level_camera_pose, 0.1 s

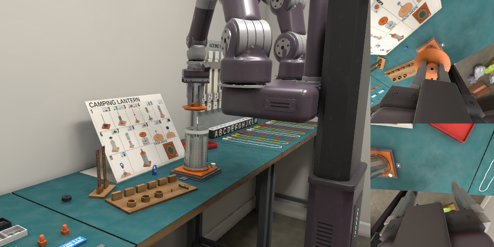R 197 189 1416, 1 100 -1, 33 0 94, 94. L 38 148 1258, -1 100 0, 98 1 19, 30. Base. Camera 407, 0 18 98, 100 -2 0
R549547604501600499533500594094 L510537565499600500598501519030 B500500500

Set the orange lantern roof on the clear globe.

R549547604501600500533500594094 L510537564499600500598500519020
